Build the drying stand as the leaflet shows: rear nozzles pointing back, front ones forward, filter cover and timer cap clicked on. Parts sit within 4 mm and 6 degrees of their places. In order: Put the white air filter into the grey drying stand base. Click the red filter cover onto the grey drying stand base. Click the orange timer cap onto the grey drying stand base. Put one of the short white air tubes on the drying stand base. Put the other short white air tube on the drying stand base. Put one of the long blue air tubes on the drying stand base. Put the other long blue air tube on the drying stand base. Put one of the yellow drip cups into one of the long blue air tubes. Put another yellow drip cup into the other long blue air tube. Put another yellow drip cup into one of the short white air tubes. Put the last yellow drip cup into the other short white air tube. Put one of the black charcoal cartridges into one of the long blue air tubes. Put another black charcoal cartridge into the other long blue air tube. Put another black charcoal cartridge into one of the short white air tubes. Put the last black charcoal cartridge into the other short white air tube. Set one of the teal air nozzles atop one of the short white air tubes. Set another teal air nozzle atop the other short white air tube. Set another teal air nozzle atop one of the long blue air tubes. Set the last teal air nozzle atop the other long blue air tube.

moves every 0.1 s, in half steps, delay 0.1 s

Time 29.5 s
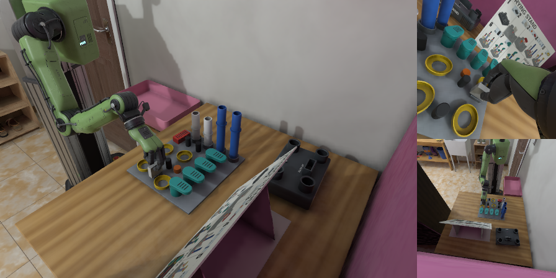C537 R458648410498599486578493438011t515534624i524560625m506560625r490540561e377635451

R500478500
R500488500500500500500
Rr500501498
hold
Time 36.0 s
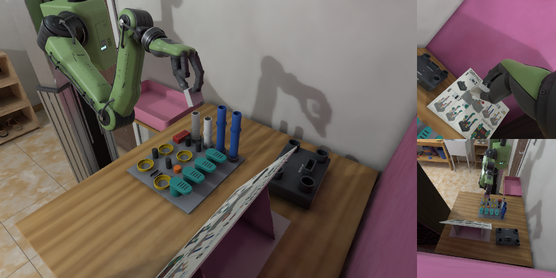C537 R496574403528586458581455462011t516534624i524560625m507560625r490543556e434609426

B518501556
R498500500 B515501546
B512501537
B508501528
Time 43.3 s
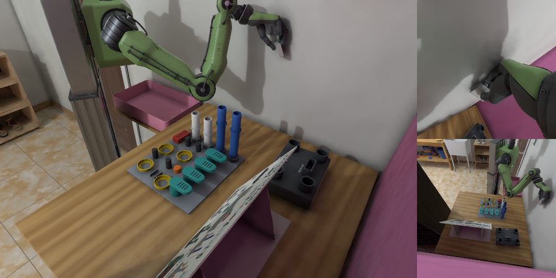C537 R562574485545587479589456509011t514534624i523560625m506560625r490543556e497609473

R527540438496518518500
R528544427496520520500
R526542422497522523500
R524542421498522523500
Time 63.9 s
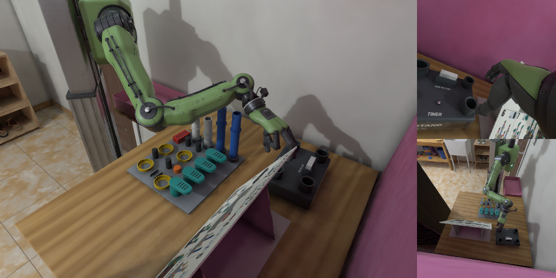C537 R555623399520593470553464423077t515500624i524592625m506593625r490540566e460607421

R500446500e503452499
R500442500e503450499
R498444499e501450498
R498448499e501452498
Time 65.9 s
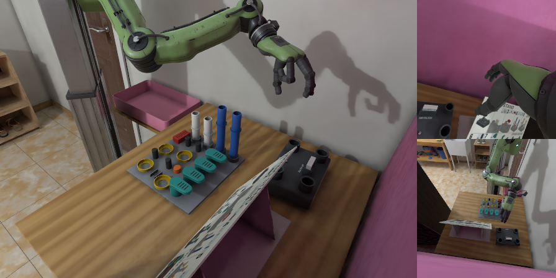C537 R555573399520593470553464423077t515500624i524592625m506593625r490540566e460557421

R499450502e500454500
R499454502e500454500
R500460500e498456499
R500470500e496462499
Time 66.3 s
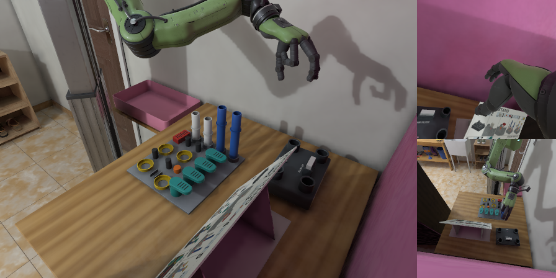C537 R555563399520593470553464423077t515500624i524592625m506593625r490540566e460547421

R500478500e498474499
R500488500
hold
hold
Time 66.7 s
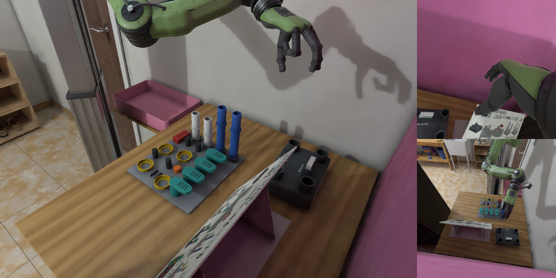C537 R554558399520593470553464423077t515500624i524592625m506593625r490540566e460541421

B500500504
B500500516
B500500535
R502498505 B500500553
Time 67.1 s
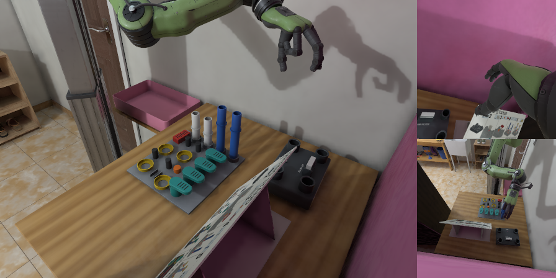C537 R556558401520593470554464424077t515500624i524592625m506593625r490540566e461541422

R503498508 B500500563
B500500565
B500500558
B500500544
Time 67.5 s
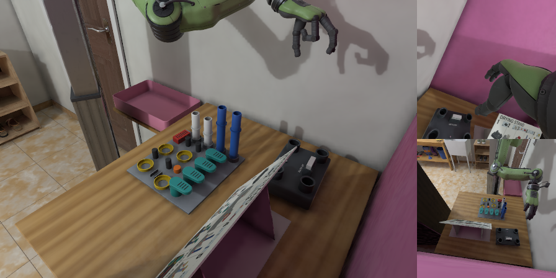C537 R574558430525593474566464434077t515500624i524592625m506593625r490540566e477541435

B500500525
R498500496
R499500494
R499500497
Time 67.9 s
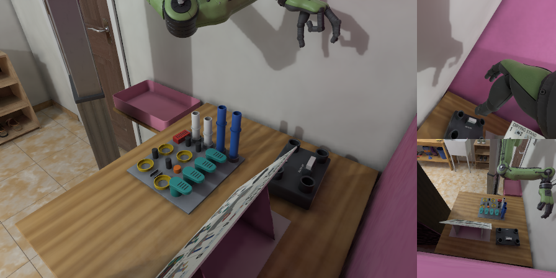C537 R581558446527593476572464440077t515500624i524592625m506593625r490540566e484541442

hold
hold
hold
R488512499502506501500
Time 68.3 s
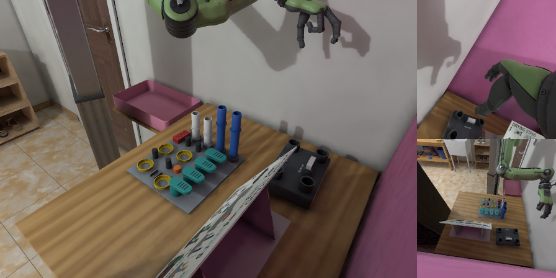C537 R581558444527593476571464440077t515500624i524592625m506593625r490540566e483541442

R474526495506512502500
R457544496511522502500
R445554497513528502500
R433562504513530502500
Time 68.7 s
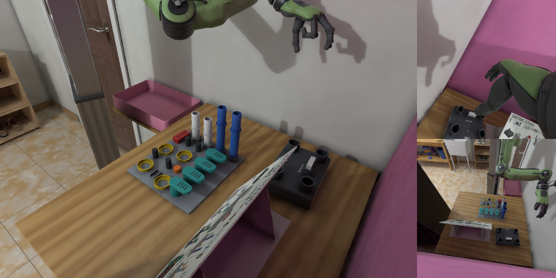C537 R576563444524594478566467433077t515500624i524592625m506593625r490540566e481542441

R428566507513532502500
R425568515516532501500
R424570524517530499500
R423570533517530499500
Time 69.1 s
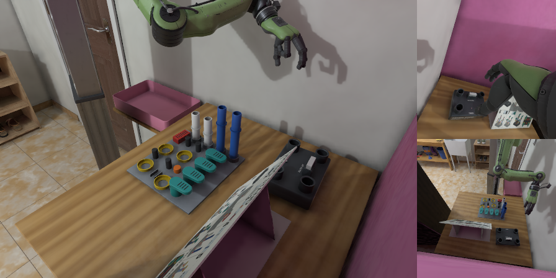C537 R563574445520596482552474419077t515500624i524592625m506593625r490540566e474547439

R421570539520530499500
R421568546520528499500
R422566549522528500500
R421564554523528498500
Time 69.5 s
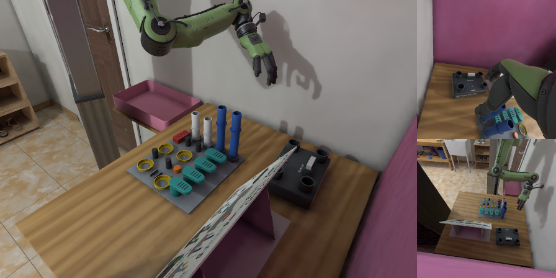C537 R545591453519598492531487406077t515500624i524592625m506593625r490540566e466554441

R422560556523526498500
R424558557523526498500
R425554558524528499500
R425552558523528501500
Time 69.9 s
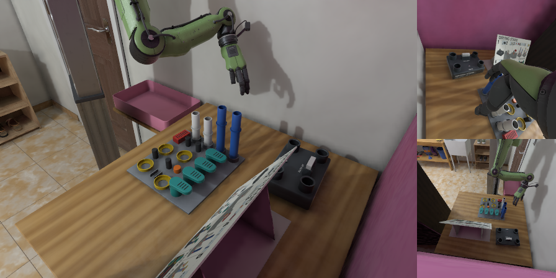C537 R529603464520598505512502401077t515500624i524592625m506593625r490540566e456563445

R426548557522528500500
R429546553521528502500
R429544549521530502500
R430542545518530502500
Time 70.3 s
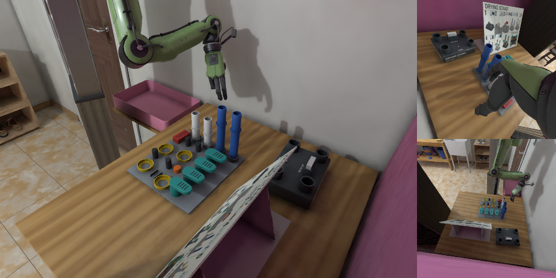C537 R514613476522596516492518402077t515500624i524592625m506593625r490540566e444570452

R430542537514532504500
R430542526510532507500
R431542517507532507500
R434544502502532508500
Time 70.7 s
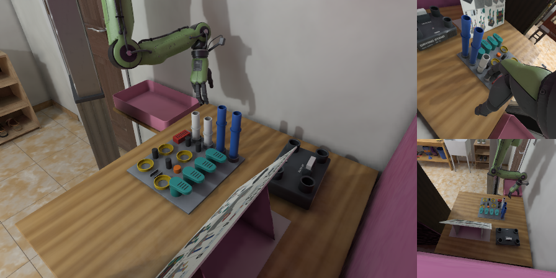C537 R499622483524595520470527409077t515500624i524592625m506593625r490540566e434574458

R437546487497530508500
R437550468492528509500
R442550454486526510500
R449550440481524511500
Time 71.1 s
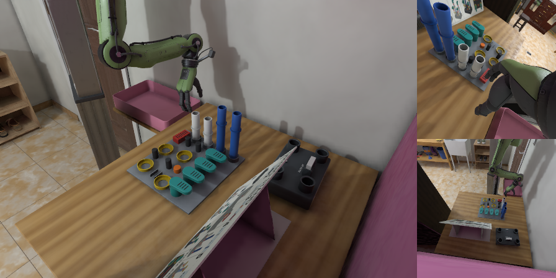C537 R486631481523596513449523417077t515500624i524592625m506593625r490540566e425574460

R456550432481520511500
R466550435482516509500
R476546446486512507500
R488540463492508504500
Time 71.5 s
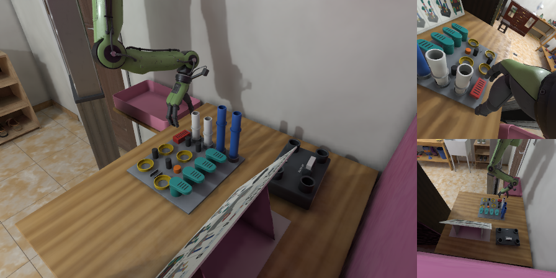C537 R477642467516599498436509424077t515500624i524592625m506593625r490540566e423573457

R495532482
R499518494
R498506499500500500500
hold
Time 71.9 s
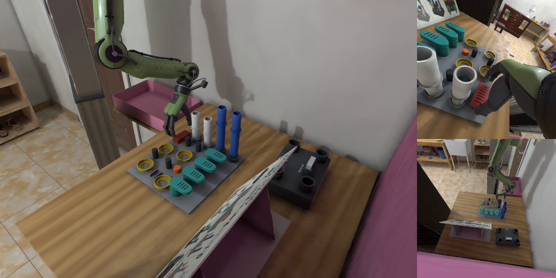C537 R475649462514599493433505426077t515500624i524592625m506593625r490540566e424573457

R500498500
R500500500
R501508498499502502500
R501518496
R501526498500502500500
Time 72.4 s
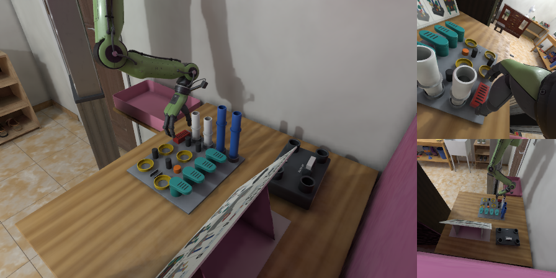C537 R475649461514599493433504426077t515500624i524592625m506593625r490540566e424573457

R500532500503502499500
R500528500
R500520500
hold
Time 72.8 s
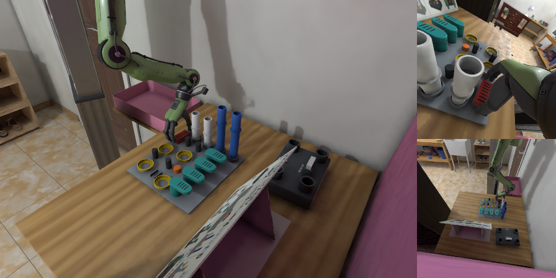C537 R475655461514599494432505427077t515500624i524592625m506593625r490540566e426574459

hold
hold
Rt500506500i500494500m500495500
hold
Ri500494500m500495500
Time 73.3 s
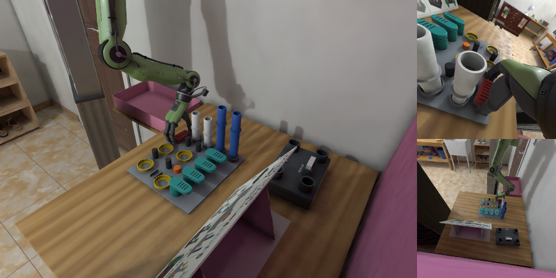C537 R475656461514599494432505427075t515501624i524591625m506592625r490540566e426574460

Rt500505500i500494500m500495500
Rt500505500i500494500m500495500
Rt499500500i500499500m500495500
Rt500505500i500497500m500498500
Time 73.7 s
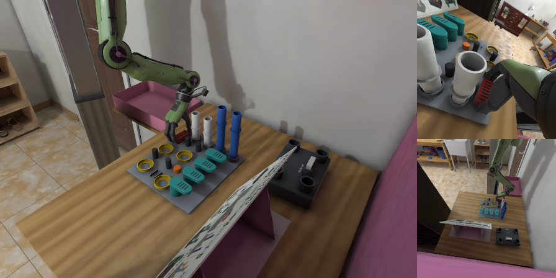C537 R475656461514599494432505427064t515506624i524585625m506586625r490540566e426574459

Rt501516499i499493500m500495499r500500498
Rt502527497i499488499m500490498r500500497
Rt502529497i499486499m500488498
R500496500i499484499m500486498r500500497
R499486502r500500497
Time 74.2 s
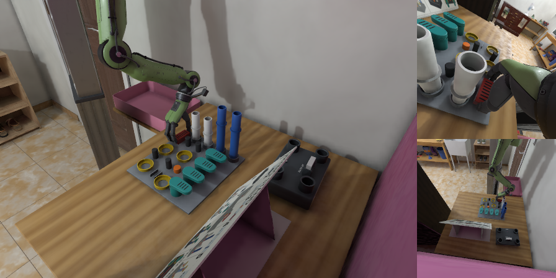C537 R475656461514599494432505427062t515508624i524585625m506585625r490540563e426574459

R499476502t502528496
R500468500497498501500r500501497
R500470500
R500476500
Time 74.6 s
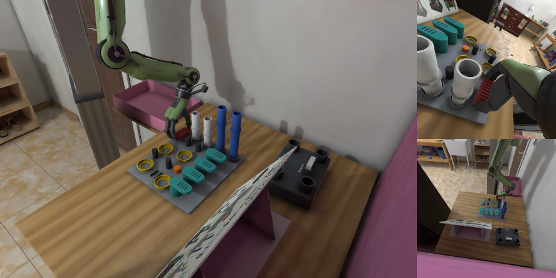C537 R475652461514599493432504426061t515508624i524584625m507584625r490540560e425573458

R500484500498500499500r500501498
R500492500
hold
Rr500501498
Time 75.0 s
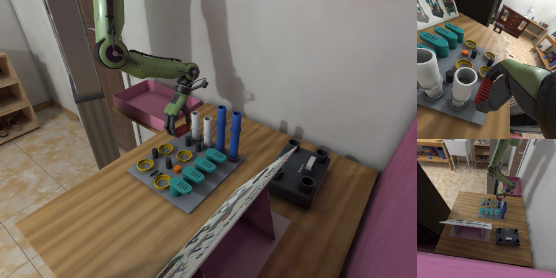C537 R475648461514599492433504426061t515508624i524584625m507585625r490542557e424573457

hold
R501498503
R502496508502498501500
R505490522506496502500
R508486539509492504500
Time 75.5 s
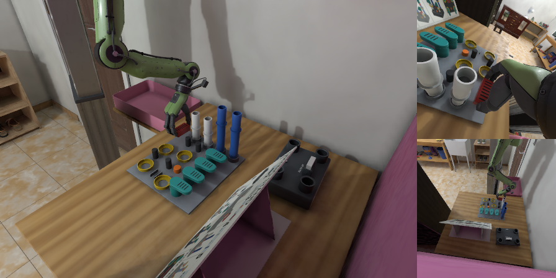C537 R475648462514599493433504426061t515508624i524584625m507585625r490543555e424573457

R514480555514488504500
R521474562517484504500
R527470561518480502500
R533470555517478499500
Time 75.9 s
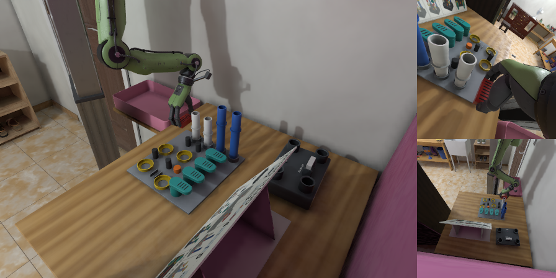C537 R478643474511599504440510420061t515508624i524584625m507585625r490543555e425574461

R538468547516478498500
R542466538514476497500
R546464528511474495500
R548464518509472494500
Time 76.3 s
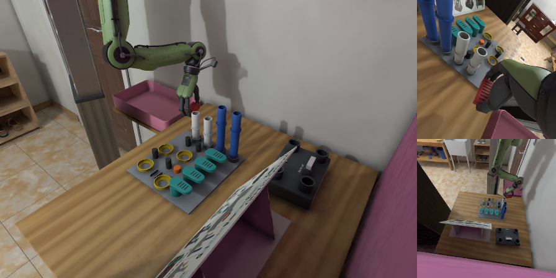C537 R486637483511598516455520413061t515508624i524584625m507585625r490543555e428576464

R551462507506472492500
R553462499503472492500
R553462492501472491500
R558460485497472491500
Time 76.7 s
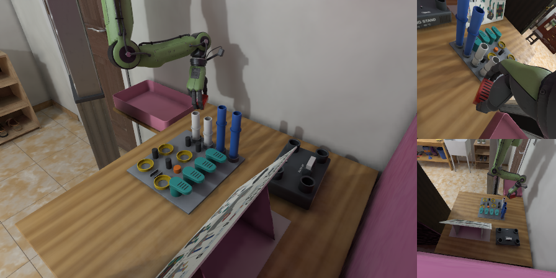C537 R495630485512597521471524407061t515508624i524584625m507585625r490543555e433575462

R558460478494472491500
R559460472491472492500
R557460468490474493500
R556458463487476494500
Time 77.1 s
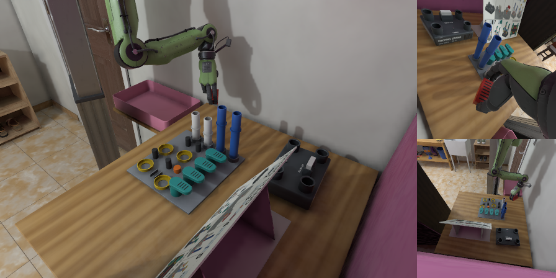C537 R509621480513597520495521402061t515508624i524584625m507585625r490543555e440573457

R555456460484478495500
R555454457483478496500
R549458458485482497500
R541464463485486497500
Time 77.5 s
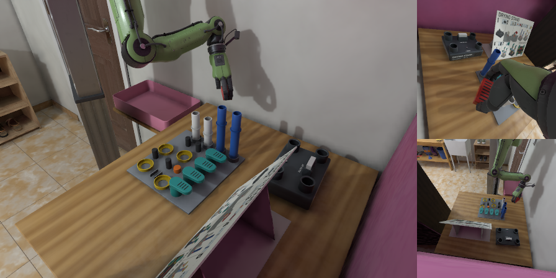C537 R519613473514598513509512401061t515508624i524584625m507585625r490543555e448568451

R532470470488490499500
R520478480491492499500
R512486489496496499500
R503492495497498501500
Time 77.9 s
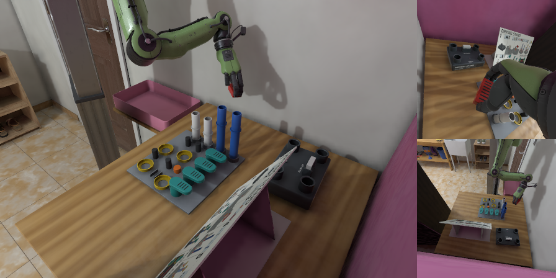C537 R526606466514599506518503402061t515508624i524584625m507585625r490543555e454564447

R501498498
hold
hold
R499502502
R499510502e498512499
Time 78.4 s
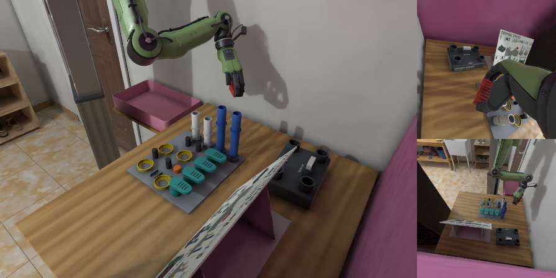C537 R527606466513599505518503402061t515508624i524584625m507585625r490543555e454564446

R499524502e498526499
R500538500e500538500
R500548500e497544501
R500558500e496548502
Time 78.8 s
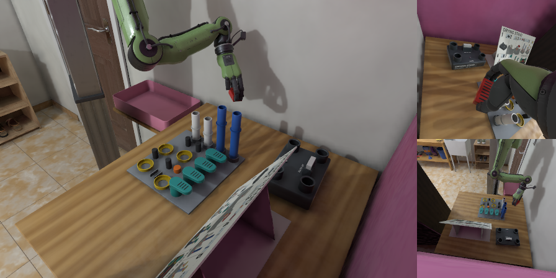C537 R527612466513599505518503402061t515508624i524584625m507585625r490543555e454568446

R499556502e497548501
R499550502e500548500
R499546502e500546500
R502546501e500546500
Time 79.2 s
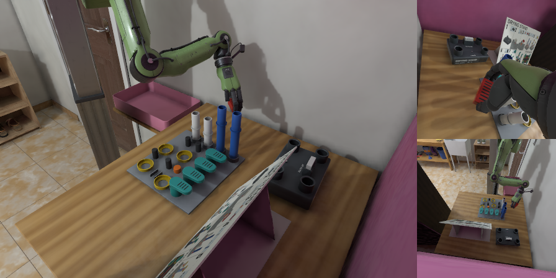C537 R526623466513599506518503402061t515508624i524584625m507585625r490543555e454579447

R502548501e500546500
R500548500e500546500
R499548502e498546499
R499546502e500546500
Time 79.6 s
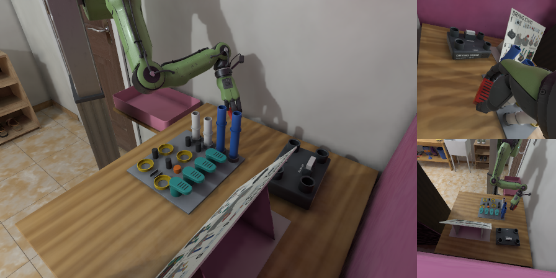C537 R527633465513599506518503402061t515508624i524584625m507585625r490543555e454589447

R501546503e500546500
R501546503e500546500
R500542500e501546498
R500530500e501540498
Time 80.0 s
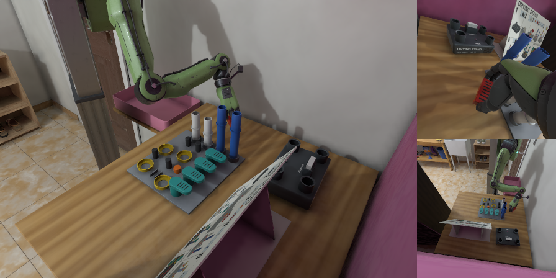C537 R526643466513599506518503402061t515508624i524584625m507585625r490543555e454599447

R500516500e501524498
hold
hold
hold
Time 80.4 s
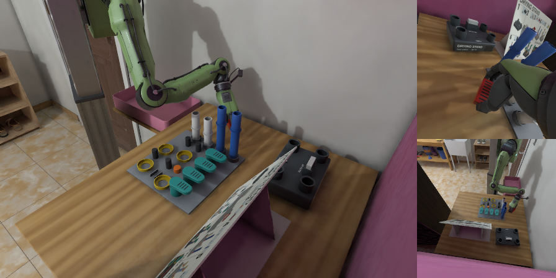C537 R527646466513599505518503402061t515508624i524584625m507585625r490543555e454604446

hold
R502502501500498500500
R504504501500496500500
R509504501500494500500
R512504501501494498500
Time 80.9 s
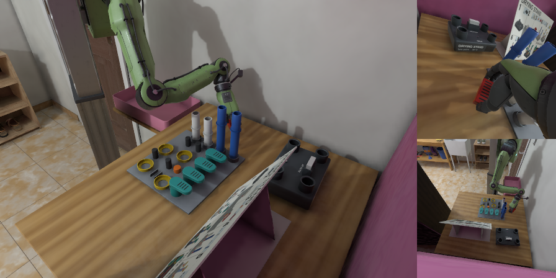C537 R527646466513599505520503402061t515508624i524584625m507585625r490543555e454604446

R513506499501492498500
R513506499501492498500
R513506499500490500500
R513506499500490500500
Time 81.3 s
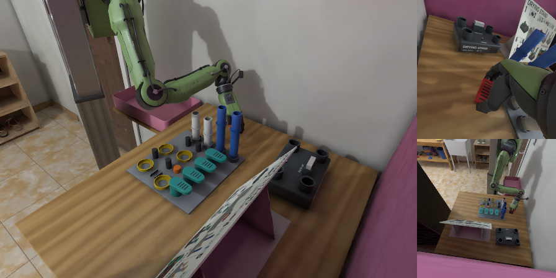C537 R530647466514599507526503403061t515508624i524584625m507585625r490543555e455604446

R510508499500490500500
R508508498501490498500
R508508498499490497500
R507506500500490500500
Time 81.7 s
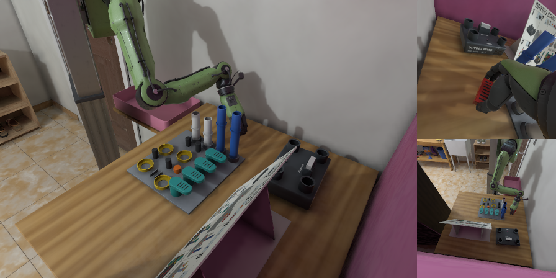C537 R532649465514599507533503405061t515508624i524584625m507585625r490543555e455603446

R507508500500490500500
R507508500500490500500
R506510499500492500500
R503510499500494500500
